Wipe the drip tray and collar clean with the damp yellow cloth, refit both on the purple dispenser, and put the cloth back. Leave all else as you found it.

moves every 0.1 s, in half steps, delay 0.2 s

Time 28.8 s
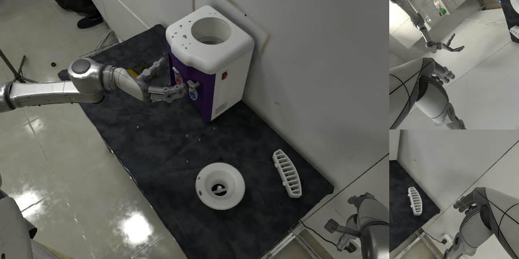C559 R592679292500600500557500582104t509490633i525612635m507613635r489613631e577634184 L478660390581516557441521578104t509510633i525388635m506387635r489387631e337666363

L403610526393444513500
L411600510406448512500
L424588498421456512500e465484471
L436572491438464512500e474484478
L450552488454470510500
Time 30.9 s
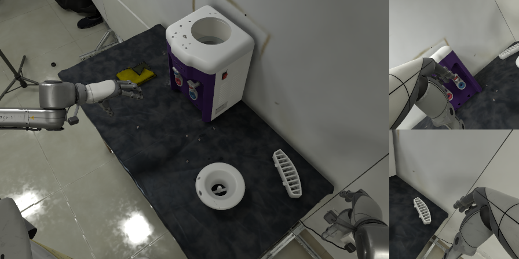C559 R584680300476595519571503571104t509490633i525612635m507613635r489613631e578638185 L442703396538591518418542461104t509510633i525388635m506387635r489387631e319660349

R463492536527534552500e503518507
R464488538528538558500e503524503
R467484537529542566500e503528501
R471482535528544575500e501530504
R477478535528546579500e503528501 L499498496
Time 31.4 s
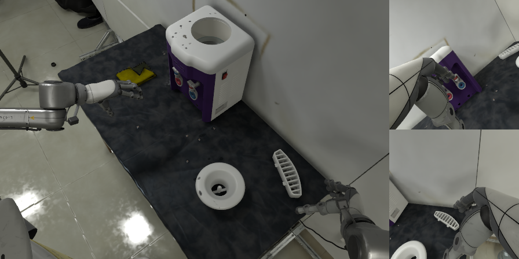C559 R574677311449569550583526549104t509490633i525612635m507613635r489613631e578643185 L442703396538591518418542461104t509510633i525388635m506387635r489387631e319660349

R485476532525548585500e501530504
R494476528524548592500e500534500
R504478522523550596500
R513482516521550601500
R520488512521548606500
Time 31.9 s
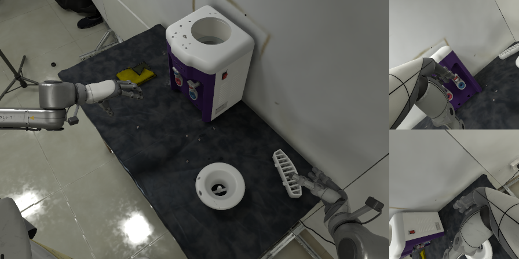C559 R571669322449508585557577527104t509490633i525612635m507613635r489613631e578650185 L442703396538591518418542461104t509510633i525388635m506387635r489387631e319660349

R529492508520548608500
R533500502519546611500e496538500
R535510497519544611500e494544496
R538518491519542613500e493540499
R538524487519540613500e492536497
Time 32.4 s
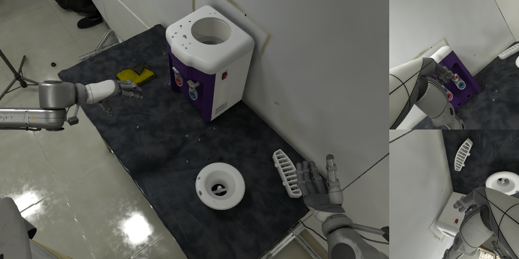C559 R581666325510467594475591535104t509490633i525612635m507613635r489613631e577660184 L442703396538591518418542461104t509510633i525388635m506387635r489387631e319660349

R537532485520538610500
R534538482522536610500
R530542479523536607500e489536494
R528542478523534601500e490528491
R524542480525532595500e491526493
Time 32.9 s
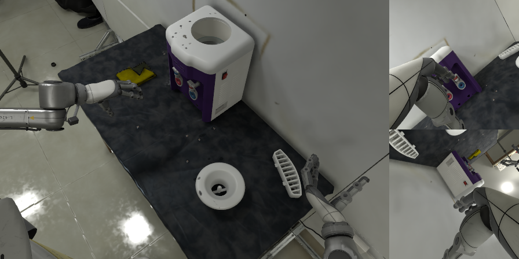C559 R594676321567497574428522566104t509490633i525612635m507613635r489613631e574669181 L442703396538591518418542461104t509510633i525388635m506387635r489387631e319660349

R520544479526532591500e490530496
R519542477526530587500e489528494
R517540478528530579500e489526494
R515534479526528571500e490522497
R512534480523526564500e491518495
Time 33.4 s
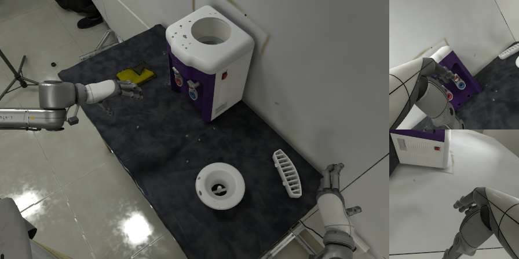C559 R601690314568545558465451580104t509490633i525612635m506613635r489613631e571676179 L442703396538591518418542461104t509510633i525388635m506387635r489387631e319660349

R510530481523526558500e492516497
R510526481520524550500e492516497
R509522484519520542500e494514496
R507520486516516535500e495510498
R506516489513514527500e496510500
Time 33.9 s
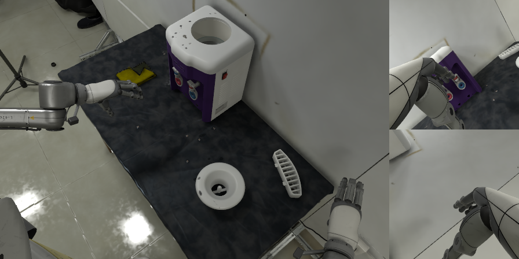C559 R603699309548567556519430568104t509490633i525612635m506613635r489613631e568680177 L442703396538591518418542461104t509510633i525388635m506387635r489387631e319660349

R503510490510512520500e498506501
R501506493505508513500
hold
hold
hold
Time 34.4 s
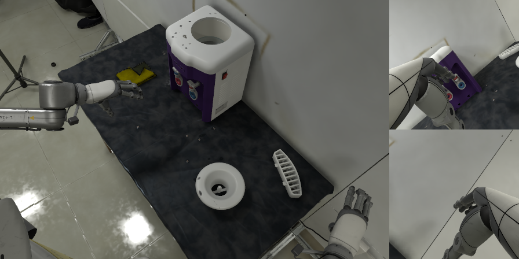C559 R605703307540571558540430559104t509490633i525612635m506613635r489613631e568681176 L442703396538591518418542461104t509510633i525388635m506387635r489387631e319660349

hold
hold
R497496497
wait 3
B501502500
B505508498
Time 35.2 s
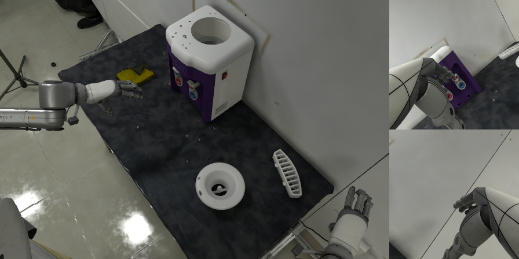C559 R604703307540571558540430559104t509490633i525612635m507613635r489613631e568681176 L442703396538591518418542461104t509510633i525388635m506387635r489387631e319660349

B510518496
R497498503500500500500 B516529494
B522539492
B527546490
B529551489
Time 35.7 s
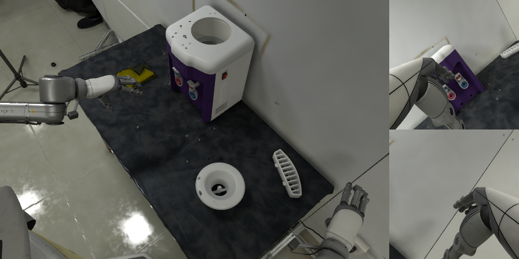C559 R601703314541571557541430558104t509490633i525612635m506613635r489613631e561681186 L440703405538591518417542462104t509510633i525388635m506387635r489387631e315660364

B530554489
B531555488
B530553489
B528548490
B524542491
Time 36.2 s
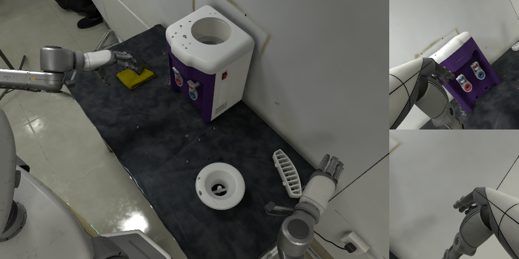C559 R590703337543571555544430556104t509490633i525612635m506613635r489613631e544681210 L432703435539591516416542466104t509510633i525388635m506387635r489387631e306660398

B519534493
B513524495
B507512497
hold
hold
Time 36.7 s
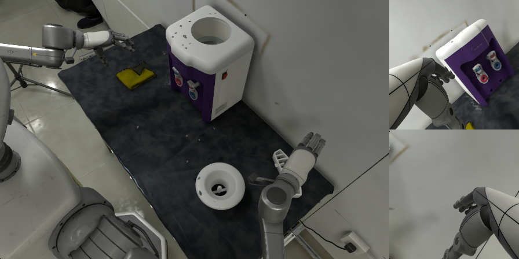C559 R583703352545571554545430555104t509490633i525612635m507613635r489613631e535681224 L428704455539591514415542468104t509510633i525388635m506387635r489387631e302660418

hold
hold
hold
R496498501
hold
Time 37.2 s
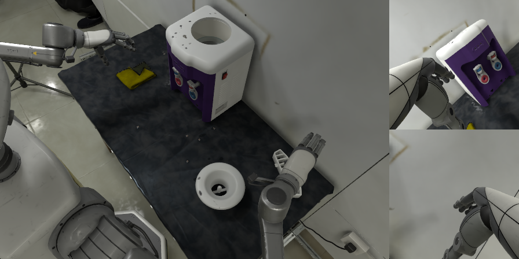C559 R584703352545571554545430555104t509490633i525612635m506613635r489613631e536681224 L429703454539591515415542468104t509510633i525388635m506387635r489387631e302660418

hold
hold
hold
R502512495499506509500t500503501i500497501m500496500r500497500 L500520517499508507500t500497501i500503501m500504500r500504500
R509526490499510520500t501507501i500493501m500493500r500493500 L503542535497518514500t501493501i500507501m500507500r500507500
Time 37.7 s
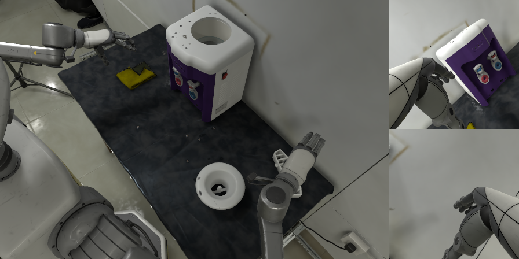C559 R583703352545571554545430555104t509490633i525612635m507613635r489613631e536681224 L429703454539591515415542468104t509510633i525388635m506387635r489387631e302660418

R513534490499512524500t501509500i500490500m500491500r500490500 L504552548496522517500t501491500i500510500m500509500r500509500e548450543
R515538490500514526500t502510500i500490499m500490500r500490500 L502556553497522519500t502490500i500510499m500510500r500510500e551462542
R514540486500516528500t502509500i500491499m500490500r500490500 L500560554497524520500t502491499i500509499m500510500r500510500e561476545
R515544483499518530500t502509500i500496500m500490500r500495500 L500566560498526522500t501496500i500504500m500505500r500505500e569516543
R517548483497520536500t501504500i500495500m500495500r500495500 L505572561497530525500t501495500i500505500m500505500r500505500e577552540
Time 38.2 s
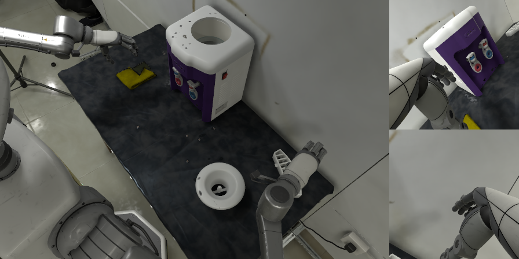C559 R586712349535579550564441550082t511502634i525599635m506601635r489601631e537680225 L429717465528596506406529483082t511498634i525401635m506399635r489399631e315649429

R520558481500520539500t501504500i500496500m500497500r500496500 L506578562498532527500t500495500m500501500e589564540
R522564478506522541500t500504500i500496500r500496500 L506578564502534525500t500499500i500501500r500501500
R525564477511524543500t500499500i500499500r500499500 L506564553503528523500t500499500i500500501m500501500r500501500
R524566475513524542500t500499500 L504546537503520518500i500501500m500502500
R521562477513524538500t500499500m500499500r500499500e497518510 L499526520503510512500i500501500
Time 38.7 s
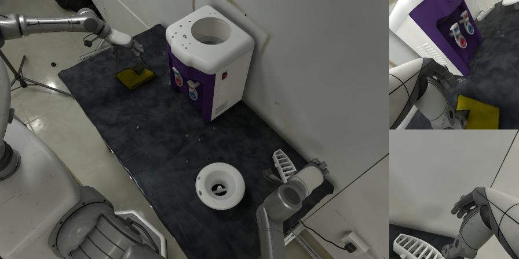C559 R591729345513587547589468534066t512510634i525592635m506593635r489593631e538681228 L430738483507600499401507511071t512492634i525406635m506404635r489405631e338665438

R517554478512522534500t500501500r500499500
R513542484510516526500 L496498501503500501500
R510530487507512519500 L497498499
R505518491503508512500
hold
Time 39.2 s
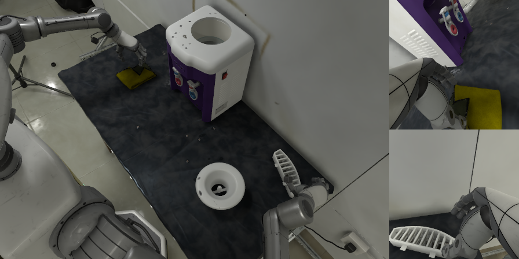C559 R596744340495583556599497514067t512509634i525592635m506592635r489593631e536685229 L430743487500600500402500518069t512492634i525407636m506406635r489406631e343667439

hold
hold
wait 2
L497496499
R499498498
hold
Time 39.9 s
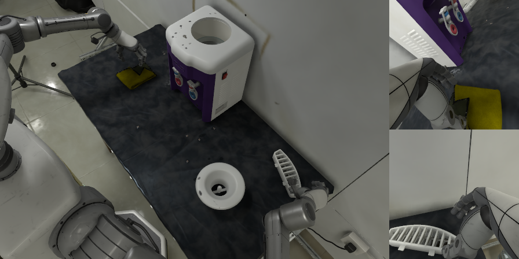C559 R596746339493582557599500511067t512509634i525592635m506592635r489593631e537685229 L430743487500600500402500518069t512492634i525407636m506406635r489406631e343667439

hold
R497520503 L498526494
R495540509502500499500 L499552492
R494546511 L501560493
R495542509 L502556495
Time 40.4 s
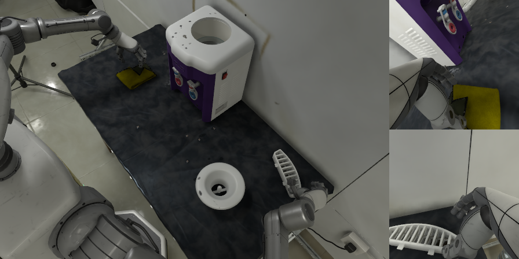C559 R596750340493582557599500511067t512509634i525592635m506592635r489593631e535690231 L430749486500600500402500518069t512492634i525407636m506406635r489406631e344670439

R495536504 L500544496
R496530501 L498534494
R497526499 L499528496e517514500
R497524499 L499524498
R499516498 L500512500
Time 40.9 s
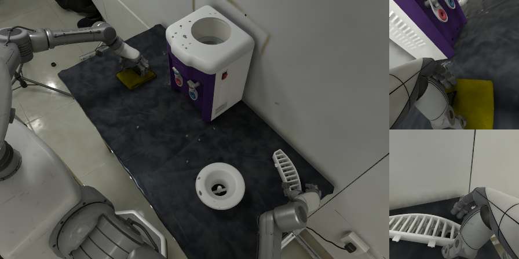C559 R596760342493582557599500512067t512509634i525592635m506592635r489593631e532698234 L430761485500600500402500518069t512492634i525407636m506406635r489406631e347677438

L497504499
hold
hold
Lt500498500i500501500m500502500r500502500
Lt501495500i500505500m500505500r500505500
L499502498r500505500
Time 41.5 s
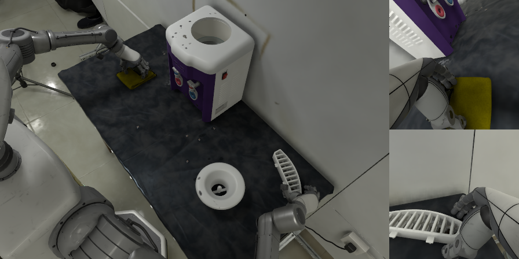C559 R596762342493582557599500511067t512509634i525592635m506592635r489593631e531699235 L430763485500600500402500518069t512491634i525407636m506406635r489406631e348678438

Lt501495500i500505500m500505500r500505500
Lt501495500i500505500m500505500r500505500
Li500505500m500505500r500505500
Lt501496500i500505500m500505500r500505500
Lt501496500i500505500m500505500r500505500
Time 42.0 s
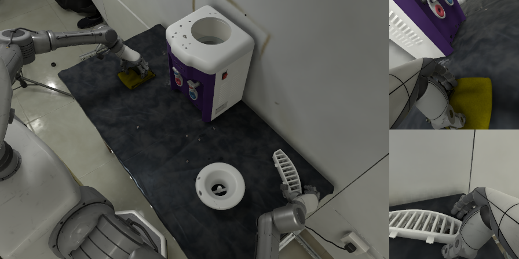C559 R596762342493582557599500511067t512509634i525592635m506592635r489593631e531699235 L431763485500600500402500518055t513485634i525414635m506414635r489414631e348678437

Lt501496500i500505500m500505500r500505500
Lt501496500i500505500m500505500r500505500
Lt501496500i500505500m500505500r500505500
Lt501496500i500505500m500505500r500505500
Lt501496500i500505500m500505500r500505500
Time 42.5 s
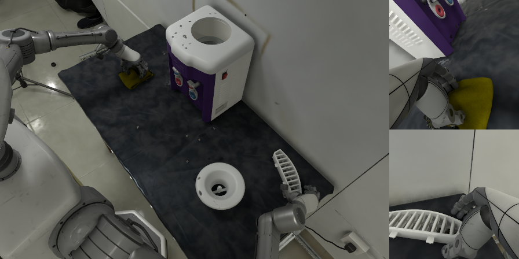C559 R596762342493582557599500511067t512509634i525592635m506592635r489593631e531699235 L431763485500600500402500518044t513481634i525421636m506421635r489421631e348678437

Lt501496500i500505500m500505500r500505500
Lt501496500i500505500m500505500r500505500
Lt501496500i500506500m500505500r500505500
L497502499t501496500i500506500m500505500r500505500
Lt501496500i500506500m500505500r500505500
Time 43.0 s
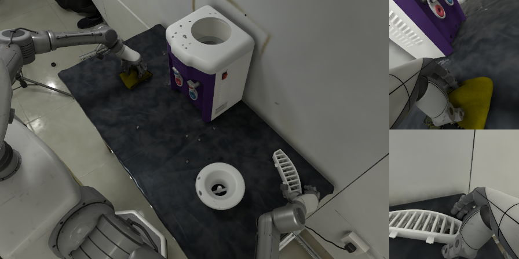C559 R596762342493582557599500511067t512509634i525592635m506592635r489593631e531699235 L431763485500600500402500518032t514476634i525428636m506428635r489429631e348678437

Lt501495500i500506499m500505500r500506500
Lt501495500i500506499m500505500r500506500
Lt501494500i500506500m500505500r500506500
Lt501494500m500505500r500506499
L499500498t500497500i500506500m500505500r500507499
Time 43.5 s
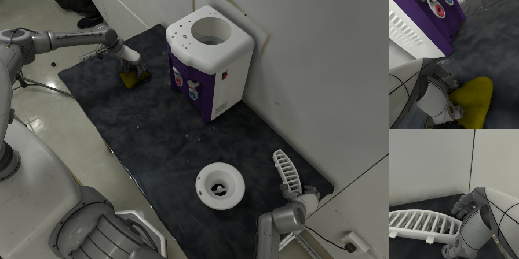C559 R596762342493582557599500511067t512509634i525592635m506592635r489593631e531699235 L430763485500600500402500518021t515473634i525436635m507436635r489437632e348678438

Li500507499m500506499r500506499
Li500508499m500506499r500506500
Li500508498m500506499r500506500
Li499507498m500506499
Li499502499m500506499
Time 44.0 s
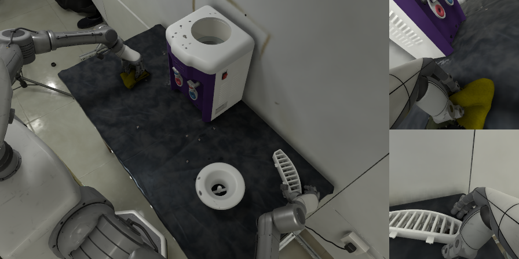C559 R596762342493582557599500511067t512509634i525592635m506592635r489593631e531699235 L431763485500600500402500518017t514475635i526443636m507441636r489445632e348678438

Lm499507499
Lt503478495i498508497m499505497
Lt504465490i496516494m499508495
Lt506456483i495521490m499511493
Lt505458484
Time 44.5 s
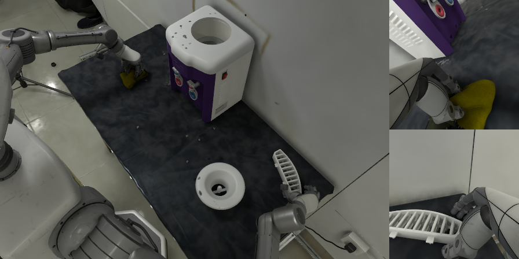C559 R596762342493582557599500511067t512509634i525592635m506592635r489593631e531699235 L431763485500600500402500518013t514474635i525445636m507444636r489447632e348678438

Lt505459483i495521490
L497502499t505459484m499513494
Lt505459484
Lt505458483i494522489m500514493
Lt505458483m500514493
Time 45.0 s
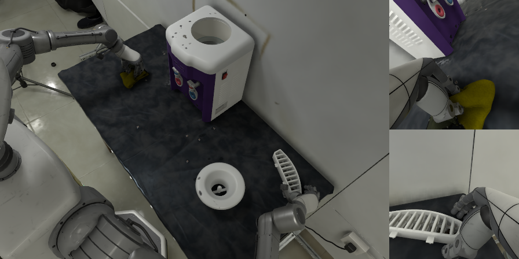C559 R596762342493582557599500511067t512509634i525592635m506592635r489593631e531699235 L431763485500600500402500518010t515471635i525446636m506444636r489447632e348678438

Lt506457483
Lt506457483
Lt506457483m498515493
Lt506457483
Lt506457483
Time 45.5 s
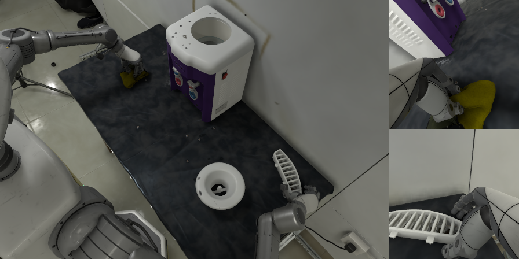C559 R596762342493582557599500511067t512509634i525592635m506592635r489593631e531699235 L430763485500600500402500518009t515471635i526447636m508444637r489447633e348678438

Lt506456483
L499502496500502500500t506456483
Lt506456482
Lt506456482
Ri500499500 Lt506456482
Rt501503500i500496500m500496500r500496500 L499488496t506456482
Rt501507500i500492500m500493500r500493500 L499466498t506456482
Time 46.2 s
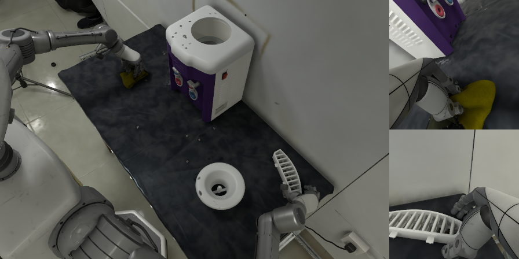C559 R596762342493582557599500511067t512509634i525592635m506592635r489593631e531699235 L430763485500600500402500518009t515471635i526447636m509445637r489447633e348678438

Rt502509500i500490500m500490500r500490500 L499448498t506456482
Rt502510500i500490500m500489500r500490500 L498438494t506456482
Rt502510500i500490500m500489500r500489500 L501442487498498501500t506456482
Rt502510500i500490500m500490500r500489500 L504452477496496500500t506456482
Rt500501500i500499500m500501500r500496500 L505464470492490501500t506456482
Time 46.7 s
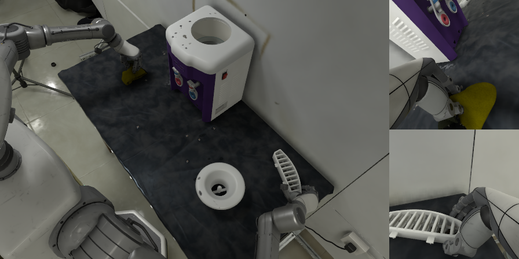C559 R596762342493582557599500511043t514520634i525580635m506579635r489580631e531699235 L430752485500600500402500518009t515471635i526446636m509445637r489447633e343671438

Rt500506499i499497499m500501499 L507476465488484503500t506456482e493478503
Rt501513497i499494498m500500498 L509484462486482503500t506456482
Rt501513497i499493498m500498499 L508490460486482503500t506456482
Rt501514497i499489498m500494499r500499500 L507494458486482503500t506456482
Rt501513498r500497500 L507494458488484503500t506456482
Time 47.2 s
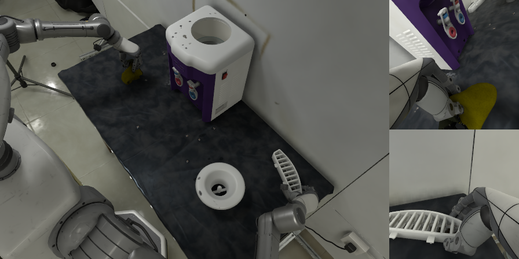C559 R596762342493582557599500511039t514523634i525579635m506577635r489574631e531699235 L433744475498600491400498505009t515471635i526446636m509445637r489447633e339665438

Rt500513498 L506494457488484503500t506456482
R497498499500498500500t501514497 L507494458488484503500t506456482
R487498510500494500500t501515497m500496499r500498499 L509496458488484503500t506456482
R469496530499490498500t501515497e510496513 L509496458488482503500t506456482
R453496549499482498500t501515497e513498523 L507496458488482503500t506456482
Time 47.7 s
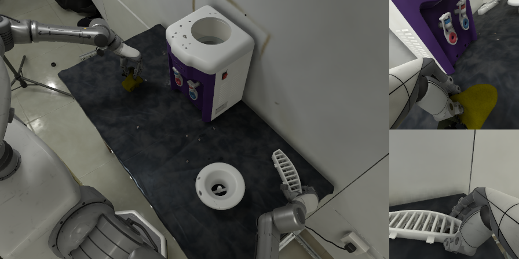C559 R595762342493582557599500513039t514522634i525578635m506575635r489572632e531699235 L435743464497598479401495490009t515470635i526446636m510444637r489447633e336663438

R443496562500476500500t501515497r500499500e513500527 L507494458489482504500t506456482
R436498567500472500500t501515497e519496536 L507494458489482504500t506456482
R437496568500468500500t500515497 L507494458488484503500t506456482
R440496571500462500500t500515497 L507496458488484503500t506456482
R442498575500456500500t500515497 L507496458488482503500t506456482
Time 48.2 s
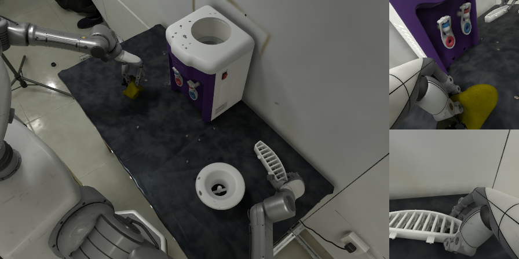C559 R581762357482582554595499533039t514522634i525578635m506576635r489572631e536698243 L438742452498595469404490474009t515470635i526446636m510444637r489447633e334663437

R444498576499452503500t500515497 L507496458488482503500t506456482
R444498576498448501500t500515497 L507496458488482503500t506456482
R443498572500446500500t500515497 L507496458489482504500t506456482e504506500
R444498570500446500500t500514497 L508494460489484504500t506456482
R442498566500448500500t500514497 L508494460488484503500t506456482
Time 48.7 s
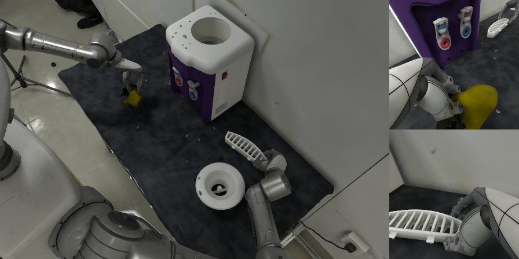C559 R563763378460582541571500570039t514522634i525578635m507576635r489572631e548684264 L440741440502591458410484461009t515470636i526446636m510444637r489447633e333664436

R439498563498450501500t500515497e517402666 L507496458488482503500t506456482
R435496558497452499500t500515497e495428653 L505496459488482503500t506456482
R426496551497454499500t500515497e480458627 L505496459488484503500t506456482
R416496542499460498500t500514497e476476600 L506494457488484503500t506456482
R411496531499468498500t500515497 L508494456489482504500t506456481
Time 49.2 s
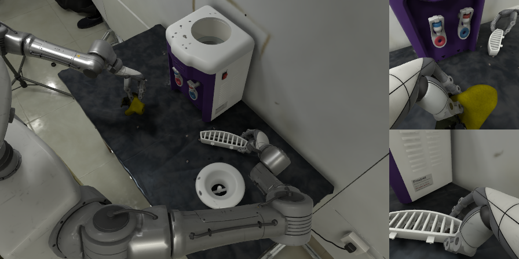C559 R546762395446582518531500595039t514522634i525578635m507575635r489572631e551663301 L443740429506586449417476449009t515470636i526446636m510444638r489447633e332668435

R407498516500480500500t500515497 L508496456489482504500t506456481
R405498499t500515497 L508496456489482504500t506456481
R407500483500502500500t500515497 L506494457489484504500t506456481
R408500468500510500500t500515497 L508494456488484503500t506456481
R410500458501518502500t500515497 L508496456488482503500t506456481
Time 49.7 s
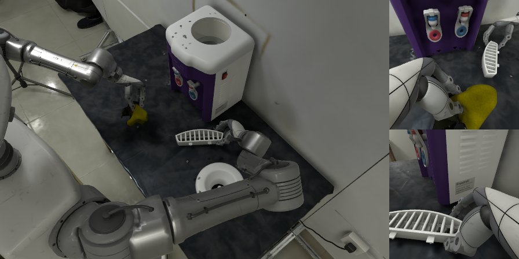C559 R521762400444582506511500599039t514522634i525578635m507576635r489572631e550665304 L445739418512580442427467440009t515470636i526446636m510444638r489447633e332673434

R414500453501522502500t500515497 L508496456489482504500t506456481
R419500448501526502500t500515497e458626390 L508496456487482505500t506456481
R421500448503530501500t500515497e443618402 L508498456486482503500t506456481
R429500453502528499500t500515497e440600421 L507502458487482505500t506456481
R442500463500522500500t499515497e448576445 L507506458485480506500t506456481
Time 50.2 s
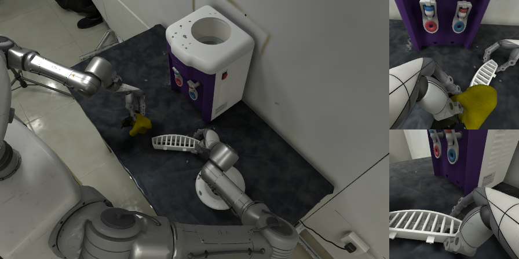C559 R497762388446582517530501595039t514522634i525578635m507575635r489572631e542696273 L448738406520574435439458433009t515470636i526446636m510444638r489447633e333681431

R462500476501514502500t499515497i500490498e464546469 L509516464489482504500t506456481
R483502490t499515497e484520487 L511530468494490502500t506456481
Rt499515497e497504499 L511540474496496501500t506456481
Rt499515497 L509546486498498501500t506456481
Rt499515497 L508544493t506456481
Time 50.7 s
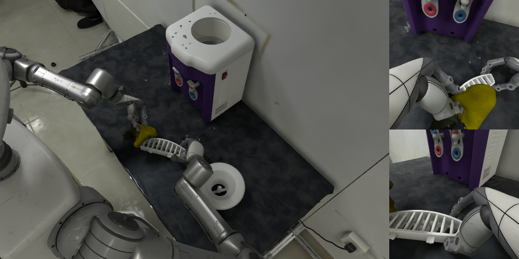C559 R487762381449582525544500590039t514522634i525578635m507575635r489572631e534707265 L451743396527568432449450430009t515470636i526446636m510444638r489447633e337692428

Rt499515497 L505540496t506456481
Rt499515497 L503528497t506456481
Rt499515497 L501512497t506456481
Rt499515497 Lt506456481
Rt499515497 Lt506456481
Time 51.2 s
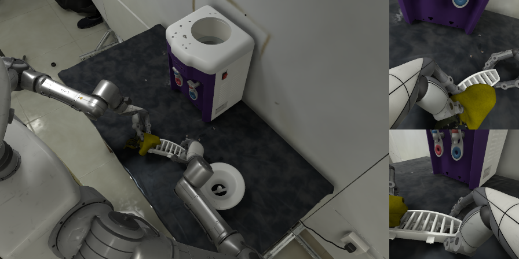C559 R487763381449582525543500590039t514522634i525578635m507575635r489572631e534707265 L453753394527568432449450430009t515470636i526446636m510444638r489449632e338698425

Rt499515497 Lt506456481
Rt499515497 Lt506456481
Rt499515497 Lt506456481
Rt499515497m500497499 Lt506456481
Rt499515497 Lt506456481
Rt499515497 Lt506456481
Rt499515497 L497504499t506456481
Rt499515497 L510506492t506456481
Rt499515497 L530504479502498499500t506456481
Rt499515497 L545504473t506456481
Rt499515497 L552504479t506456481
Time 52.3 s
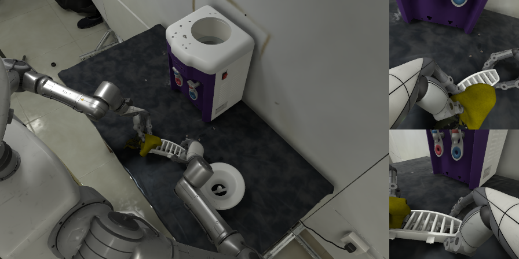C559 R487763381449582525543500590039t514522634i525578635m507576635r489572631e534707265 L456753393527568432449450430009t515470636i526446636m510444638r489450631e341700424

Rt499515497 L553504483500498500500t506456481
Rt499515497 L553506483t506456481
Rt499515497 L553504483t506456481
Rt499515497 L553504483t506456481
Rt499515497 L553506483t506456481
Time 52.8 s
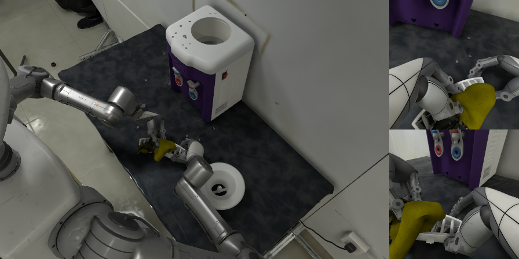C559 R487763381449582525543500590039t514522634i525578635m507576635r489572631e534707265 L471754388527568432450450430009t515470636i526446636m510444638r489451631e356707423

Rt499515497 L553506481t506456481
Rt499514497 L527504487t506456481
Rt501515497m500495499r500498499 L481506501t506456481
Rt501515497 L449506512t506456481
Rt501515497 L436508517t506456481
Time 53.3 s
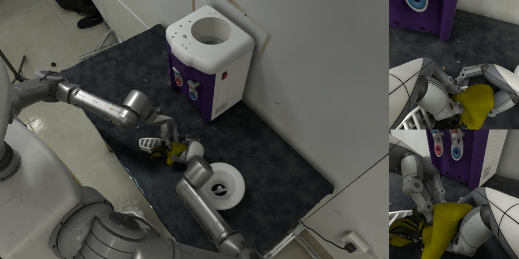C559 R487763381448582525543500590039t514522634i525578635m507575635r489572631e534707265 L479754386527568432450450429009t515470636i526446636m510444638r489451631e364710422

Rt501515497 L433506516t506456481
Rt501515497r500499500 L434506513t506457481
R502498499500502500500t501515497 L432508514t506457481
Rt501515497 L432508514t506457481
Rt501515497 L434508513t506457482
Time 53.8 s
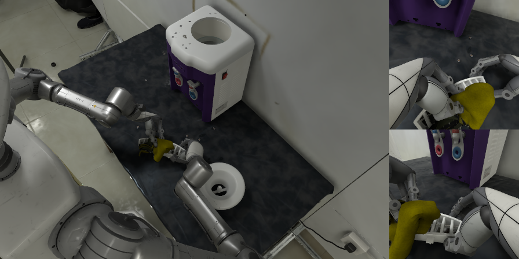C559 R487763381448582525544500590038t514522634i526578635m507575635r489572631e534708265 L463754390528568433450451429008t515469635i526446636m510444638r489448632e347706422

Rt501515497 L434508513t506457482
Rt501515497 Lt506457482
Rt501515497 L509508494t506457481
Rt501515497 L545508484t506457481
Rt501515497 L560506483t506456482
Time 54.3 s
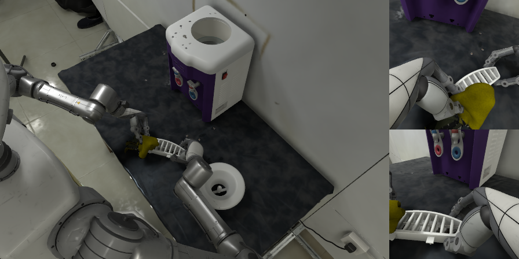C559 R487763381449582525544500590038t514522634i526578635m507575635r489572631e534708265 L453754392528568432450450429008t515470635i526446636m510444638r489449632e337702421

R499498498t501515497 L562506482t506456482
Rt501515498 L561506480t506456482
Rt501515497 L560506478t506456482
Rt501515497r500498500 L560506478t506456481
Rt501515497 L560508478t506456481
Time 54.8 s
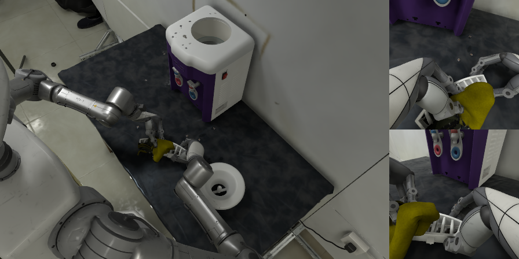C559 R487762381449582525544500590039t514522634i525578635m507575635r489572631e534707265 L471754388527568432450450430009t515470636i526446636m510444638r489450631e354709421

Rt501515497 L560506478t506456482
Rt501515497r500497499 L533506485t506456482
Rt501516497 L485508500t506456481
Rt501516497 L449506512t506456481
Rt501516497r500498500 L433506516t506456481
